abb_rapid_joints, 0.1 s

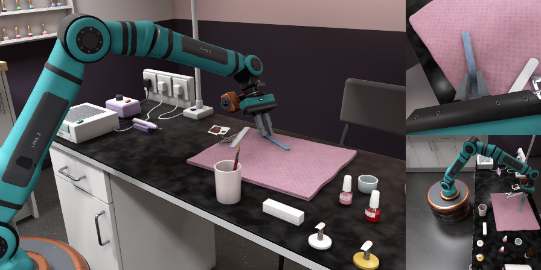R joints -27 30 82 -35 74 -74, 874 281 27, 20 -51 -84, -92 -38 0, 16. Camera 635 -939 529, 2 93 -38, 100 -4 -5
MoveAbsJ [-27.2,29.7,82.4,-34.6,74.2,-73.6], vmax, fine, tool0;
g_MoveTo 16.5;

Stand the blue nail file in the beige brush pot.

MoveAbsJ [-27.2,29.4,81.7,-34.5,75.0,-74.2], vmax, fine, tool0;
g_MoveTo 0.0;
